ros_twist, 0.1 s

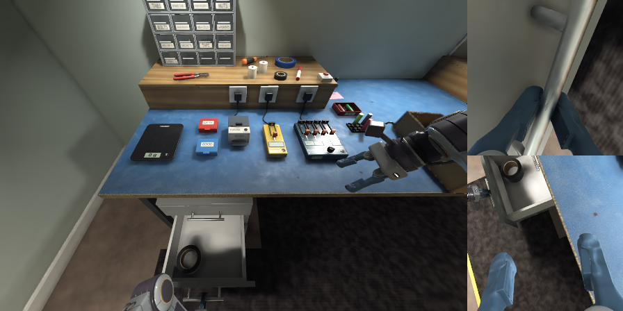R 447 -280 610, 7 57 -82, 99 -12 0, 55. L 198 123 53, 77 1 -64, -64 -1 -77, 4. Base. Head 0 50. Camera 237 0 932, 64 0 -77, 0 -100 0

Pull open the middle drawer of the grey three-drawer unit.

right_twist: {linear: {x: 0.000, y: 0.000, z: 0.000}, angular: {x: 0.00, y: 0.00, z: 0.00}}
right_gripper: {position: 0.055}
left_twist: {linear: {x: -0.008, y: -0.001, z: 0.000}, angular: {x: 0.00, y: 0.00, z: 0.00}}
left_gripper: {position: 0.000}
cmd_vel: {linear: {x: 0.000, y: 0.000}, angular: {z: 0.00}}
head: {pan: 0.00, tilt: 0.00}
